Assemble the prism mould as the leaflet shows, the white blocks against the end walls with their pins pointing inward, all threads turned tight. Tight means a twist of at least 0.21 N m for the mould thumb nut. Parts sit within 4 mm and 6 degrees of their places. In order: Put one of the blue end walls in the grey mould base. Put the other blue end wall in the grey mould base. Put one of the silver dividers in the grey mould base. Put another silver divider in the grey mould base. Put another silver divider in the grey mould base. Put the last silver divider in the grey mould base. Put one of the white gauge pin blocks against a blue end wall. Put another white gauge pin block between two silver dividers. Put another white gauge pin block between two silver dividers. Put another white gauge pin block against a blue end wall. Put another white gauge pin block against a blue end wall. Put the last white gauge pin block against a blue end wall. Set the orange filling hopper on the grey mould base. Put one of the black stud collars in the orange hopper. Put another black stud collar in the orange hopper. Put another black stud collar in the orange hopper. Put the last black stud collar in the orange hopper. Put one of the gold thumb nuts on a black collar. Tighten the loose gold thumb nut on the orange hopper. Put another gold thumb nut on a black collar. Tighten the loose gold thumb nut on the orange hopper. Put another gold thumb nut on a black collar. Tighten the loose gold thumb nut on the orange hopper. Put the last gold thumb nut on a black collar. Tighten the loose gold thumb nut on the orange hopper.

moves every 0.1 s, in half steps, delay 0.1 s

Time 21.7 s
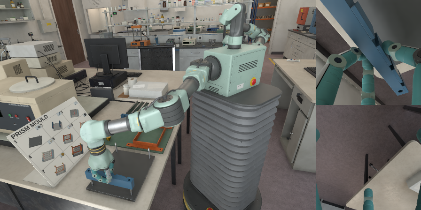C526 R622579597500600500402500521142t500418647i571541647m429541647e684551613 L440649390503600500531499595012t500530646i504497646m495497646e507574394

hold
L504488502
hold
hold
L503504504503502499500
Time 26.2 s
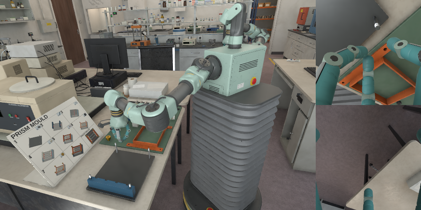C526 R622579597500600500402500521142t500418647i571541647m429541647e683550613 L445647458500600502413499549023t500539646i509495647m492495646e494586404

L513502628500422500500e416444567
L515502629500422500500e411430580
L513502628500420500500e410422596
L513502628500420500500
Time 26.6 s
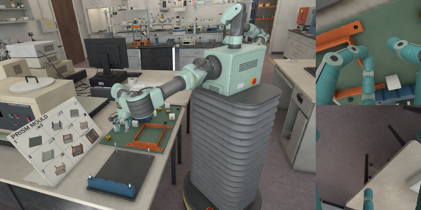C526 R622579597500600500402500521142t500418647i571541647m429541647e683550613 L446648481499600501400499504023t500539646i509495647m492495646e480579416

Re499500502 L513502628501420498500e423434620
L513502628501420498500e432454624
Re497500501 L517504630501420498500e444478626
L516504634501418498500e451490630
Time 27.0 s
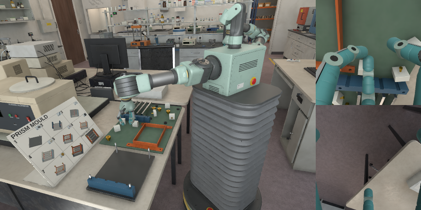C526 R622579597500600500402500521142t500418647i571541647m429541647e683550613 L448649503499600500409499458023t500539646i509495647m492495646e466566436

L515504629503420499500e463496629
L513504624503424499500
L512504616500428500500
L510504607500434500500
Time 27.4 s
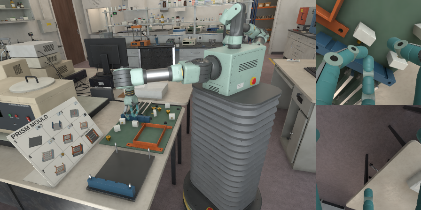C526 R622579597500600500402500521142t500418647i571541647m429541647e684550613 L450650526500600500438500421023t500539646i509495647m492495646e459565458

L511506593500442500500
L507506569503456499500
L505506547503470499500
L503504524502484501500
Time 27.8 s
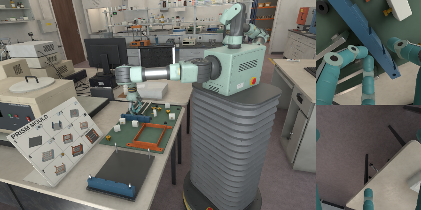C526 R622579597500600500402500521142t500418647i571541647m429541647e684550613 L451651542500600500467500406023t500539646i509495647m492495646e457567475

L502500510500492500500
hold
hold
hold
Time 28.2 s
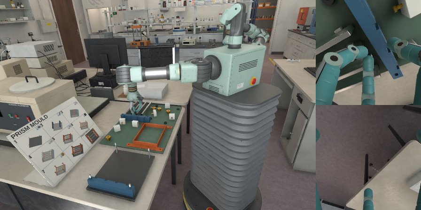C526 R623579597500600500402500521142t500418647i571541647m429541647e684550613 L452652544500600500472500404023t500539646i509495647m492495646e457567478

hold
hold
L500498496
hold
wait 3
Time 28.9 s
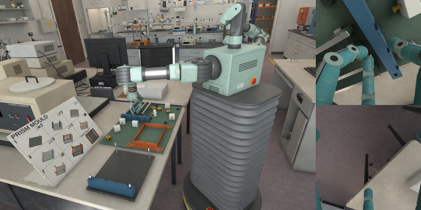C526 R622579597500600500402500521142t500418647i571541647m429541647e684550613 L451652543500600500472500404023t500539646i509495647m492495646e457567478

L503512499
L504526500502500501500
L504540500
L504544497
L503540499
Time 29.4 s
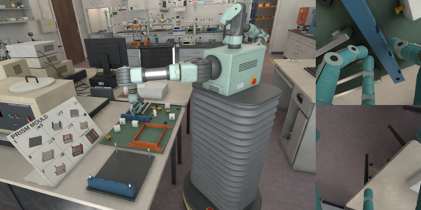C526 R623579597500600500402500521142t500418647i571541647m429541647e684550613 L452656544500600500472500404023t500539646i509495647m492495646e457570479

L501532498
L501518498
hold
hold
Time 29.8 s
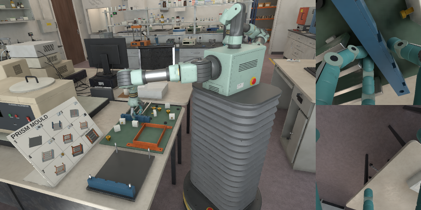C526 R622579597500600500402500521142t500418647i571541647m429541647e684550613 L452662544500600500472500404023t500539646i509495647m492495646e457573480

hold
Lt500496500m499500500
Lt500488500
hold
Lt500498499i495503498m505503498
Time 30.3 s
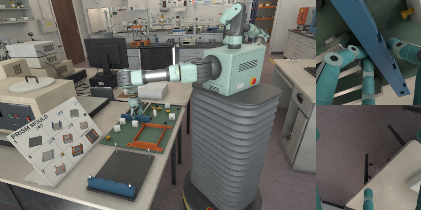C526 R622579597500600500402500521142t500418647i571541647m429541647e684550613 L452663543500600500472500404021t500536647i509495647m491495646e457573480

Lt500489495i483510489m517510489
Lt500478490i472516476m528516477
Lt500469485i467518466m533518467
Li468517467
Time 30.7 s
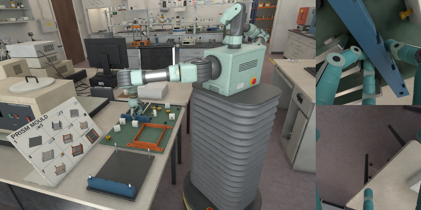C526 R622579597500600500402500521142t500418647i571541647m429541647e684550613 L452663543500600500472500404014t500534646i505499645m495499644e457573480

L504494502t500469486i467518468m533517468
L504484502
L504474500
L503456495i467518467
L503436486
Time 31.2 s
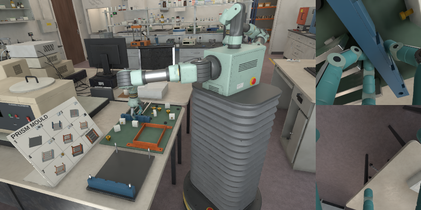C526 R622579597500600500402500521142t500418647i571541647m429541647e684550613 L452663543500600500472500404012t500532645i505498645m495498644e457573479

L504422457e497458453
L508410428499500502500
L508420392
L510434370
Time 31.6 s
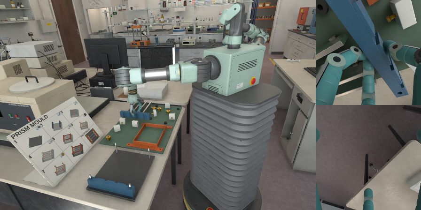C526 R622579597500600500402500521142t500418647i571541647m429541647e684550613 L452653537500600501472501404012t500532645i505498645m495498645e457567471

L512456353
L513468352
L513474352
L514478354
